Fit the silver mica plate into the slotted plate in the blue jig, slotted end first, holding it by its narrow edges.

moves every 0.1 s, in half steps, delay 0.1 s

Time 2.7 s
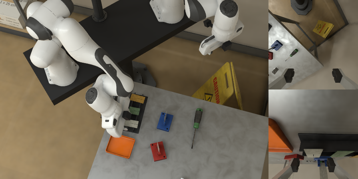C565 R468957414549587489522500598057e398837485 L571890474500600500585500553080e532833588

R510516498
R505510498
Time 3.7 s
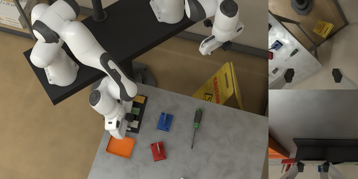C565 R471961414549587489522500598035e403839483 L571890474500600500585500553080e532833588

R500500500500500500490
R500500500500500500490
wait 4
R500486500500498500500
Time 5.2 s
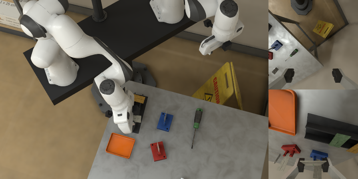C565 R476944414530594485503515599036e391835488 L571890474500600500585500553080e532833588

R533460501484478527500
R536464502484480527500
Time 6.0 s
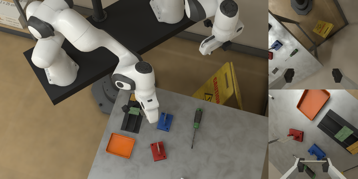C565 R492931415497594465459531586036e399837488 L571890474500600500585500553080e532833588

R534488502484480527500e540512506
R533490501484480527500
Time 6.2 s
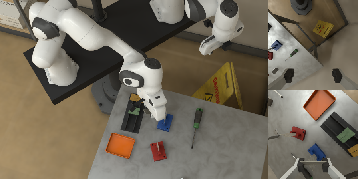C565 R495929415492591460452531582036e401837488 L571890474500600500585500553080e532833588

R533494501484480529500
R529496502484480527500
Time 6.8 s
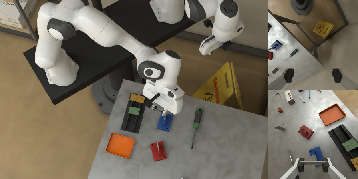C565 R505928415477578441425525561036e414842490 L571890474500600500585500553080e532833588

R522504499484480527500
R518506501484480527500
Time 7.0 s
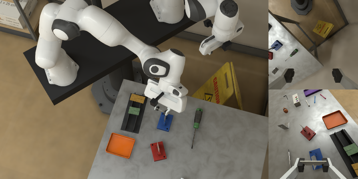C565 R507928415474571435418520554036e417844490 L571890474500600500585500553080e532833588

R516506502484478527500
R513508501485478526500
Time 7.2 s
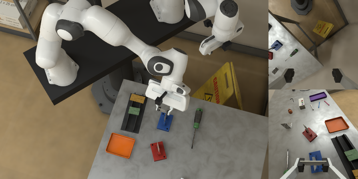C565 R510929415473562427411512544036e422847491 L571890474500600500585500553080e532833588

R511510500485480524500
R508510499486484522500
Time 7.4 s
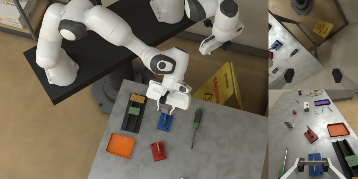C565 R511929415473558423408507538036e423848492 L571890474500600500585500553080e532833588

R504510500491490515500
R500506500496494506500
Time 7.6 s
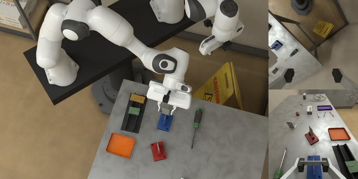C565 R511931415473552419405502533036e425849493 L571890474500600500585500553080e532833588

hold
R500500500
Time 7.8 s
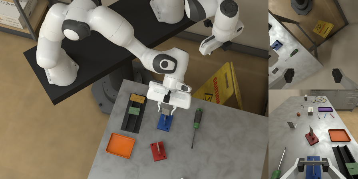C565 R511931415474550418405501531036e425849493 L571890474500600500585500553080e532833588

R502502499501500502500
hold
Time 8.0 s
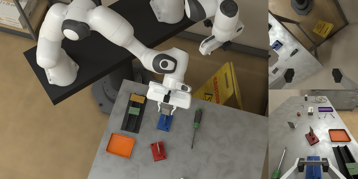C565 R511931415474550418405500531036e425849493 L571890474500600500585500553080e532833588

hold
R498500501
R499502503498500501500
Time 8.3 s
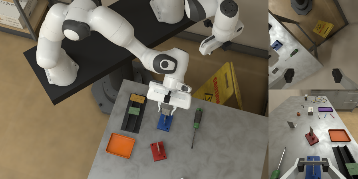C565 R511931415473550418405500531036e425849493 L571890474500600500585500553080e532833588

R499504503
R501508502
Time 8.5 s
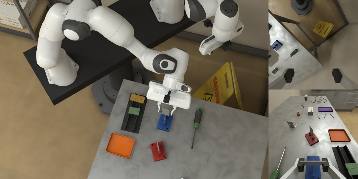C565 R511931415473550418405500531036e425849493 L571890474500600500585500553080e532833588

R499510498
R500512500
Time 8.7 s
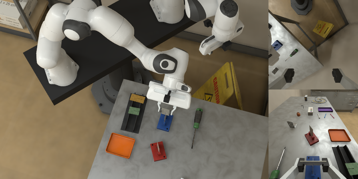C565 R511932415473549417405500531036e426850493 L571890474500600500585500553080e532833588

R500512500
R500512500
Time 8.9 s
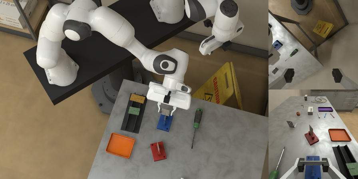C565 R511933415473549417405500531036e426850493 L571890474500600500585500553080e532833588

R500512500
R500512500
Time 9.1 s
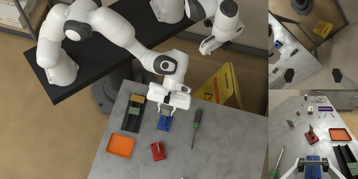C565 R511935415473550417405500531036e427851493 L571890474500600500585500553080e532833588

R500510500
R500510500
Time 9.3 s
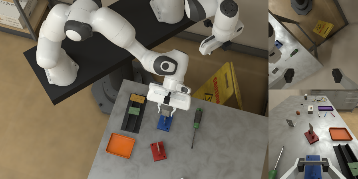C565 R511936415473549417405500531036e427851493 L571890474500600500585500553080e532833588

R500512500
R500512500
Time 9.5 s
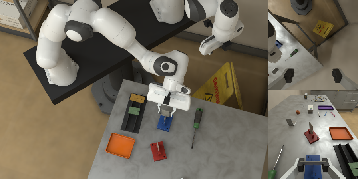C565 R511937415473549417405500531036e428851493 L571890474500600500585500553080e532833588

R500512500
R500512500
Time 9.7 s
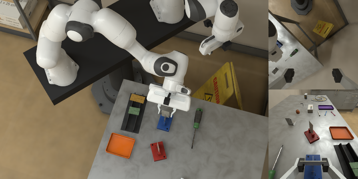C565 R511939415473549417405500531036e428852493 L571890474500600500585500553080e532833588

R500512500
R500510500
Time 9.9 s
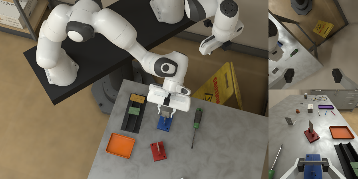C565 R511940415473549417405500531036e429852492 L571890474500600500585500553080e532833588

R500510500
R500512500
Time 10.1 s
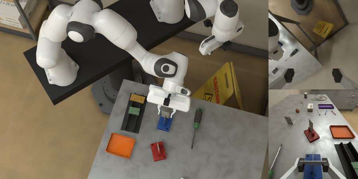C565 R511941415473549417405500531036e429853492 L571890474500600500585500553080e532833588

R500512500
R500512500
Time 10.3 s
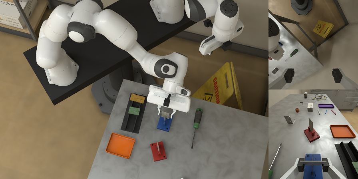C565 R511942415473549417405500531036e430853492 L571890474500600500585500553080e532833588

R500512500500500500500
R498512501
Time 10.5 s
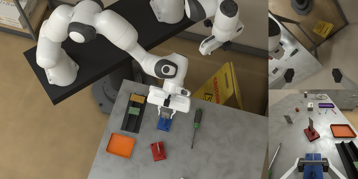C565 R511944415473549417405500531036e431854492 L571890474500600500585500553080e532833588

R498512501
R500512500
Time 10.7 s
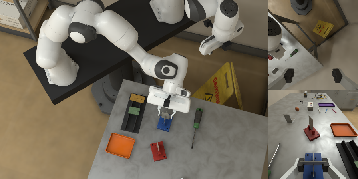C565 R511945415474549417405500531036e431854492 L571890474500600500585500553080e532833588

R500512500
R500512500
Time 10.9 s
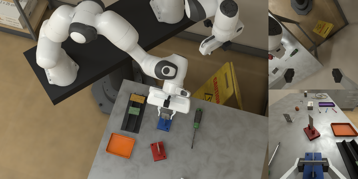C565 R511946415473549417405500531036e431855492 L571890474500600500585500553080e532833588

R500510500
R500512500
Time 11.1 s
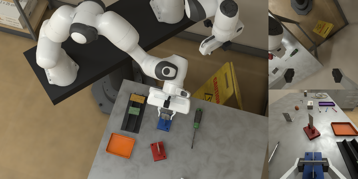C565 R511947415473549417405500531036e432855492 L571890474500600500585500553080e532833588

R498512501
R500510500
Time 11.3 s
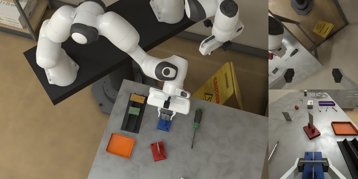C565 R511949415473549417405500531036e432856492 L571890474500600500585500553080e532833588

R500510500
R500510500
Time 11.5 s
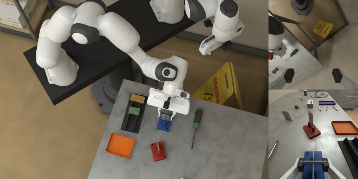C565 R511950415473549417405500531036e433856492 L571890474500600500585500553080e532833588

hold
R498504501
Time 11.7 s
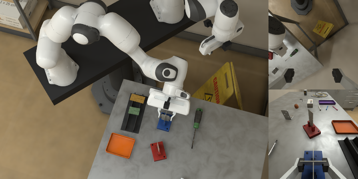C565 R511951415473549417405500531036e433857492 L571890474500600500585500553080e532833588

hold
hold
R500500500
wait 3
R500500500500500500528
hold
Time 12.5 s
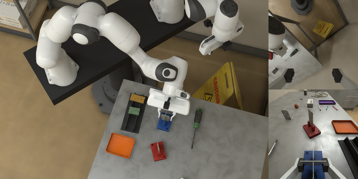C565 R511951415473550417405500531036e433856492 L571890474500600500585500553080e532833588

hold
hold
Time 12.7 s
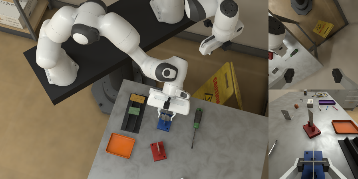C565 R511951415473550417405500531048e433856492 L571890474500600500585500553080e532833588

hold
hold
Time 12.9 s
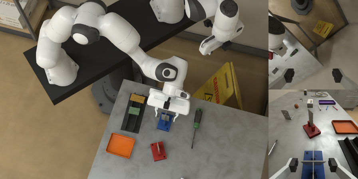C565 R511951415473550417405500531064e433856492 L571890474500600500585500553080e532833588

R501498502
R505492515
R509484531
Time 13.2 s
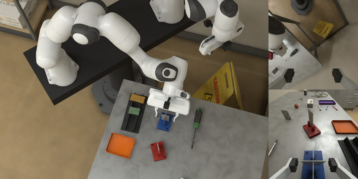C565 R511950415473549417405500531064e433856492 L571890474500600500585500553080e532833588

R514468546
R516452552
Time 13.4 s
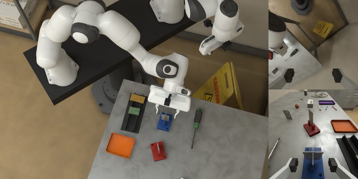C565 R513948420473550417405500531064e433856493 L571890474500600500585500553080e532833588

R519442553
R517442547
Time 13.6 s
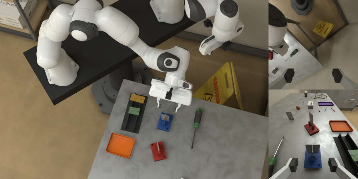C565 R515942426474550417405500530064e431854495 L571890474500600500585500553080e532833588

R511450535
R508460523
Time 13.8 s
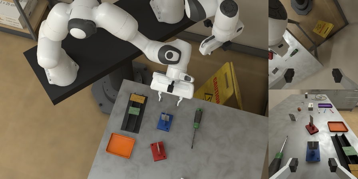C565 R516935431474550417405500530064e428851497 L571890474500600500585500553080e532833588

R505478511
hold
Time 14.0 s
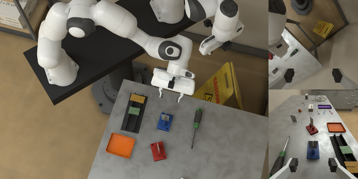C565 R517932433474550417405500530064e427850498 L571890474500600500585500553080e532833588

R499502498
hold
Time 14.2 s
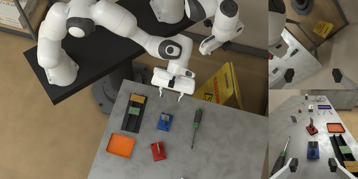C565 R517932433473550417405500531064e427850498 L571890474500600500585500553080e532833588

hold
hold
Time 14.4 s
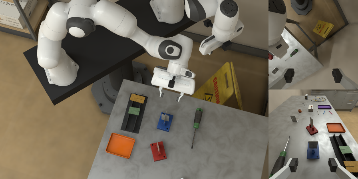C565 R517932433473550417405500531064e427850498 L571890474500600500585500553080e532833588

hold
hold
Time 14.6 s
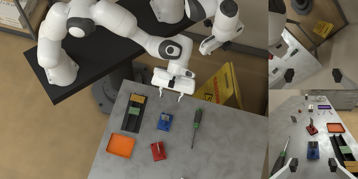C565 R517932433473550417405500531064e427850498 L571890474500600500585500553080e532833588

hold
hold
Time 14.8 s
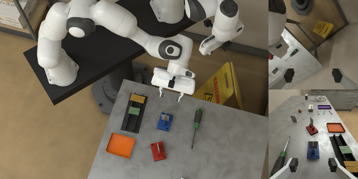C565 R517932433473550417405500531064e427850498 L571890474500600500585500553080e532833588

hold
hold
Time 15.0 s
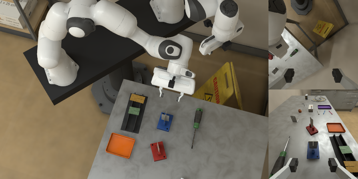C565 R517932433473550417405500531064e427850498 L571890474500600500585500553080e532833588

done
